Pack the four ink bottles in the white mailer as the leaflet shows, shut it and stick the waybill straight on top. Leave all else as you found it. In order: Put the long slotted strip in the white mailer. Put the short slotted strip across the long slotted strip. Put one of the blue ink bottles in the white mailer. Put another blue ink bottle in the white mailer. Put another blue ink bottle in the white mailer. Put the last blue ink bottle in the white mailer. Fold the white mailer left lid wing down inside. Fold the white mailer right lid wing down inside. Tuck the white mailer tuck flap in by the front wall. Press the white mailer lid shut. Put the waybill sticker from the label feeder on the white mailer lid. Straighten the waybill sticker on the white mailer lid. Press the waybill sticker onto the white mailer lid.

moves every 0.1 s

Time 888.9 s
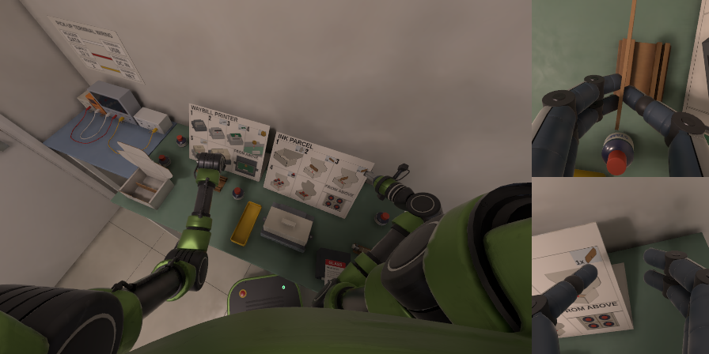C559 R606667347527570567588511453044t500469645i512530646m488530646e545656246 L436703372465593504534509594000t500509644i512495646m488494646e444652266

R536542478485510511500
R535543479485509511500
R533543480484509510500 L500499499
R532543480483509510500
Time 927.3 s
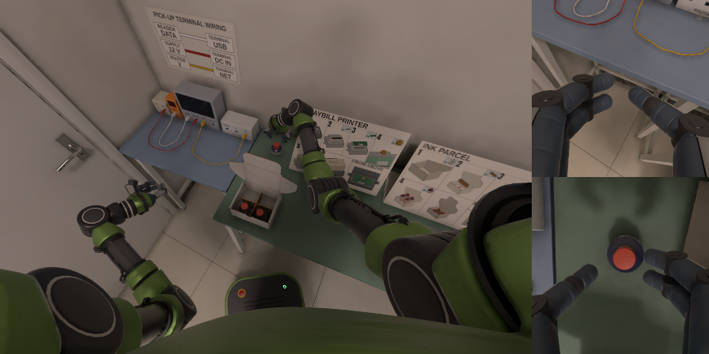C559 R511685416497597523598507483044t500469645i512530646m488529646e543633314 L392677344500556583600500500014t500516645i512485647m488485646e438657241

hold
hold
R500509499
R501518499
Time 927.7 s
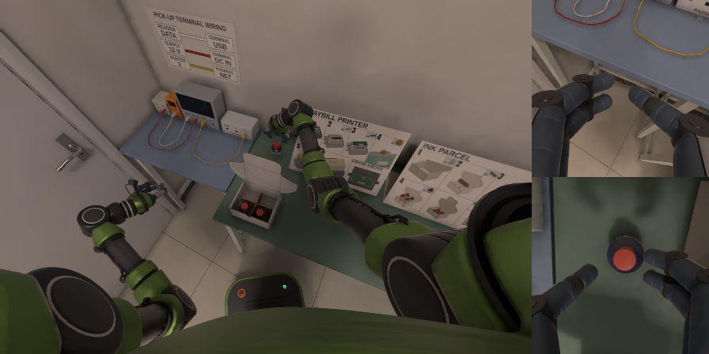C559 R511687416498597523598507483044t500469645i512530646m488529646e543633314 L392677344500556583600500500014t500516645i512485647m488485646e438657241

R501526499
R501526499
R501522499
R501516499
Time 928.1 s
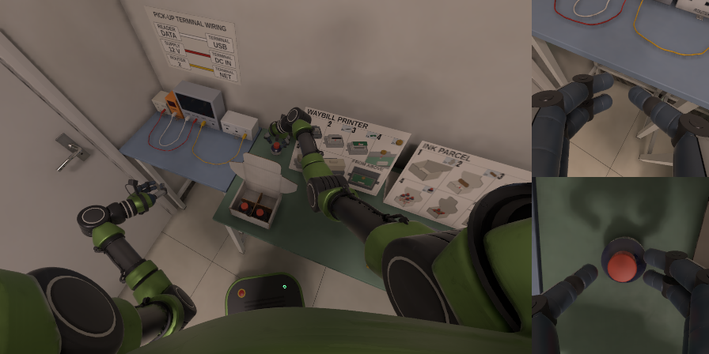C559 R511696416497597523598507483044t500469645i512530646m488529646e543632315 L392677344500556583600500500014t500516645i512485647m488485646e438657241

R500509499
R500503499
hold
Rt500504500i500497500m500497500
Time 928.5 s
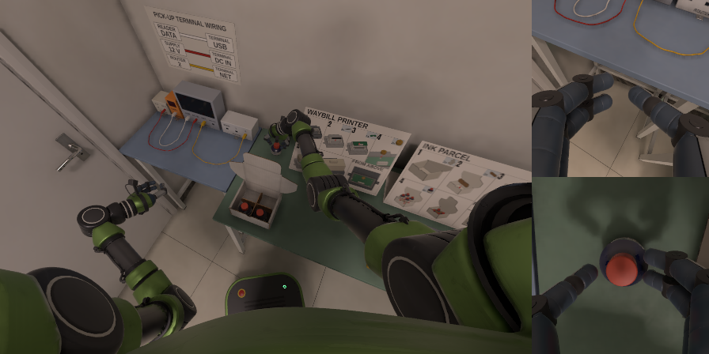C559 R511698416498597523598507483044t500469645i512530646m488529646e543632315 L392677344500556583600500500014t500516645i512485647m488485646e438657241

Rt500512500i500489500m500489500
hold
Rt500511500i500489500m500489500
Rt500502500i500496500m500496500
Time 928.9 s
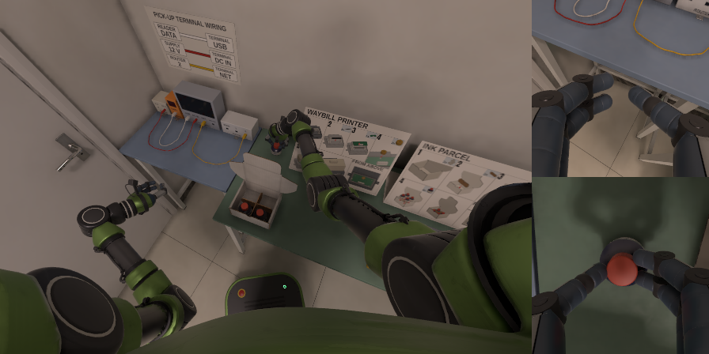C559 R511698416497597523598507483023t500480646i512520647m488520647e543632315 L392677344500556583600500500014t500516645i512485647m488485646e438657241

Ri500501500m500499500
Rt500508497i500495498m500494498
Rt500517493i500489496m500488495
Rt500522490i500484494m500483493
hold
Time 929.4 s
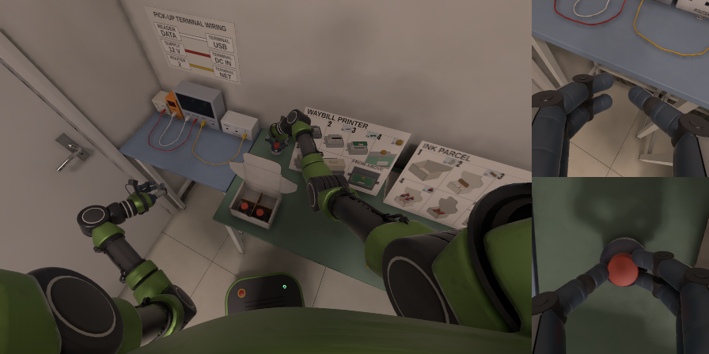C559 R511698416498597523598507483021t500482645i512519646m488520646e543632315 L392677344500556583600500500014t500516645i512485647m488485646e438657241

Rt500519492
hold
hold
R501490499
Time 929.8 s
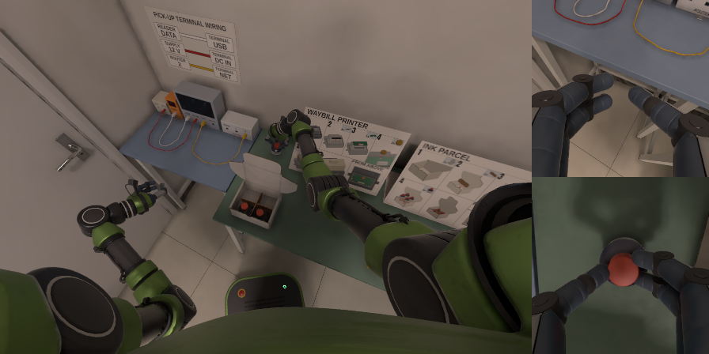C559 R511698416498597523598506483020t500482644i512519646m488520646e543632315 L392677344500556583600500500014t500516645i512485647m488485646e438657241

R501480499
R501468500
R501460499
R500450499500503500500
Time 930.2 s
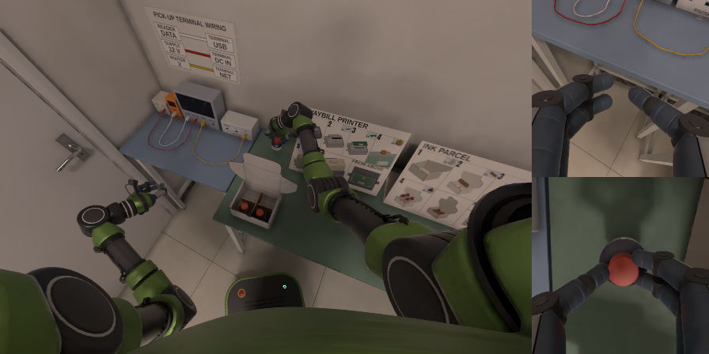C559 R511687416497597523598507483020t500482644i512519646m488520646e543633314 L392677344500556583600500500014t500516645i512485647m488485646e438657241

R500443498500507500500
R500438499500511500500
R500438499500514500500
R500443499500514500500
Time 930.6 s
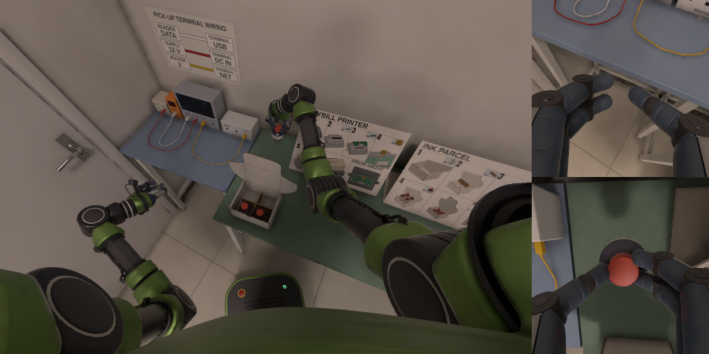C559 R511666416501597524595507470020t500482644i512519646m488520646e542633314 L392677344500556583600500500014t500516645i512485647m488485646e438657241

R500452499500513500500
R500464499499510500500
R501474499500507500500
R501485499
